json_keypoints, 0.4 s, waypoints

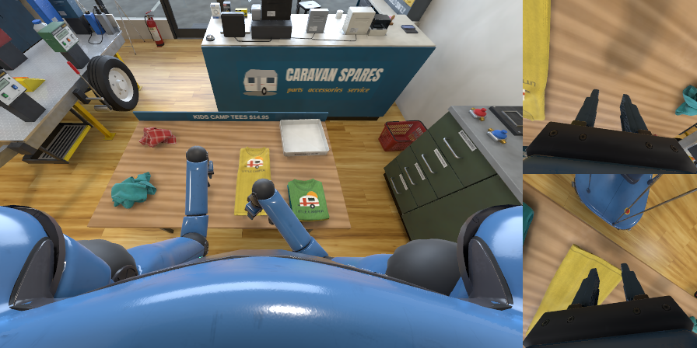R 330 28 128, -3 15 -99, -71 70 13, 41. L 516 276 126, 16 17 -97, -20 97 14, 40. Base. Head 0 60. Camera 96 0 870, 50 0 -87, 0 -100 0
{"right": {"points": [334.3, 9.4, 246.1, 351.6, 6.7, 123.6, 309.0, 48.8, 131.6]}, "left": {"points": [496.1, 255.2, 242.5, 509.7, 305.2, 130.1, 521.5, 247.2, 121.7]}, "base": [0.0, 0.0, 0.000], "head": [-0.001, 1.047]}

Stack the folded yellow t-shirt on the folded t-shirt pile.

{"right": {"points": [374.9, -8.3, 242.7, 394.6, -14.0, 120.7, 348.3, 24.5, 126.4]}, "left": {"points": [509.7, 233.1, 240.7, 529.1, 276.1, 126.4, 524.3, 217.0, 118.9]}, "head": [0.001, 1.047]}
